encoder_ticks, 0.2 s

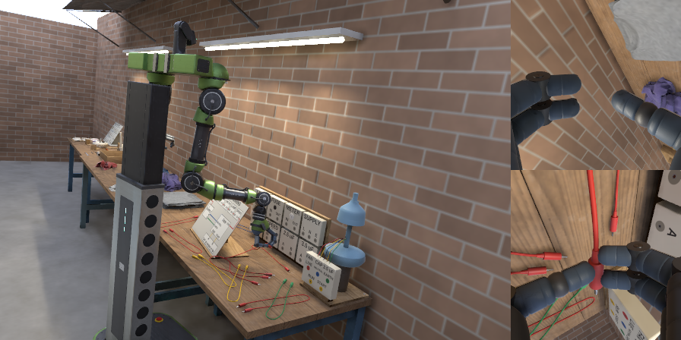R joints 38 -13 100 -18 -94 -16, 327 -469 112, 36 -38 -85, 87 -19 45, 2, tips 0 -9 125, 12 10 130, -12 10 130. L joints 58 -5 140 0 -104 -90, 360 505 418, 75 0 -66, -48 69 -55, 25, tips 0 22 130, 12 -20 130, -12 -20 130. Torso joints 822. Base. Camera -1022 -1583 808, 71 68 -19, 70 -70 13
2480,1895,3189,1845,979,1867,2,0,-9,125,12,10,130,-12,10,130,2713,1995,3638,2049,867,1021,25,0,22,130,12,-20,130,-12,-20,130,822,0,0,2048

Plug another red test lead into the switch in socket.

2479,1868,3224,1846,986,1857,0,0,9,111,12,-7,118,-12,-8,118,2712,1995,3638,2049,867,1021,25,0,22,130,12,-21,130,-12,-21,130,822,0,0,2048
